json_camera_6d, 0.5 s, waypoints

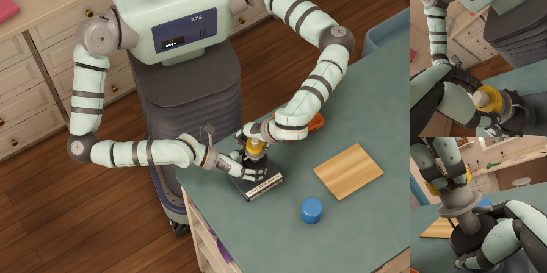R 139 67 1682, 81 -19 55, 49 72 -49, 63, tips 14 3 104, 19 77 105, 5 79 105. L 130 21 1599, 7 53 85, 90 33 -28, 42, tips 16 -12 105, 19 -67 105, 3 -66 105. Camera 1565, -7 -52 -85
{"right": {"position": [0.139, 0.067, 1.682], "rotation": [0.306, -0.666, -0.680, 0.493, 0.722, -0.485], "gripper": 0.063, "thumb": [0.014, 0.003, 0.104], "index": [0.019, 0.077, 0.105], "middle": [0.005, 0.079, 0.105]}, "left": {"position": [0.130, 0.021, 1.599], "rotation": [0.430, -0.781, 0.454, 0.900, 0.332, -0.281], "gripper": 0.042, "thumb": [0.016, -0.012, 0.105], "index": [0.019, -0.067, 0.105], "middle": [0.003, -0.066, 0.105]}}

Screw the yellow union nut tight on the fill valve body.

{"right": {"position": [0.137, 0.069, 1.679], "rotation": [0.305, -0.666, -0.681, 0.494, 0.722, -0.485], "gripper": 0.048, "thumb": [0.019, 0.054, 0.088], "index": [0.017, 0.040, 0.099], "middle": [0.004, 0.057, 0.101]}, "left": {"position": [0.127, 0.022, 1.599], "rotation": [-0.013, -0.850, 0.526, 0.997, -0.050, -0.056], "gripper": 0.053, "thumb": [0.014, -0.006, 0.105], "index": [0.018, -0.072, 0.105], "middle": [0.003, -0.072, 0.105]}}
